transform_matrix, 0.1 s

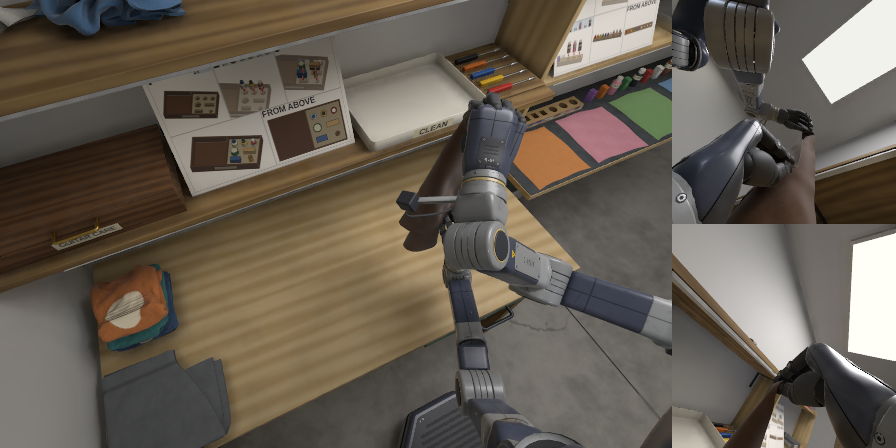R 560 27 670, 74 -58 -34, 27 -21 94, 0, tips 14 46 124, 23 55 127, 4 49 125, -12 47 122, -28 49 109. L 529 -3 401, 69 9 72, 72 -21 -67, 0, tips 13 -42 124, 22 -48 125, 5 -49 126, -13 -47 121, -28 -49 109. Base. Camera 222 429 1063, 50 -22 -84, -42 -91 -1
right matrix: 0.613 0.271 0.742 0.560 0.790 -0.208 -0.577 0.027 -0.002 0.940 -0.341 0.670; gripper: 0.000; thumb: 0.014 0.046 0.124; index: 0.023 0.055 0.127; middle: 0.004 0.049 0.125; ring: -0.012 0.047 0.122; little: -0.028 0.049 0.109
left matrix: -0.092 0.717 0.691 0.529 -0.975 -0.207 0.085 -0.003 0.205 -0.666 0.718 0.401; gripper: 0.000; thumb: 0.013 -0.042 0.124; index: 0.022 -0.048 0.125; middle: 0.005 -0.049 0.126; ring: -0.013 -0.047 0.121; little: -0.028 -0.049 0.109
base: 0.000 0.000 0.000

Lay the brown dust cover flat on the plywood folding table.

right matrix: 0.592 0.285 0.754 0.558 0.806 -0.208 -0.554 0.015 -0.001 0.936 -0.353 0.667; thumb: 0.020 0.083 0.103; index: 0.018 0.028 0.114; middle: 0.005 0.040 0.120
left matrix: -0.097 0.703 0.705 0.532 -0.982 -0.184 0.048 0.002 0.164 -0.687 0.708 0.402; thumb: 0.021 -0.079 0.103; index: 0.018 -0.027 0.115; middle: 0.005 -0.036 0.119
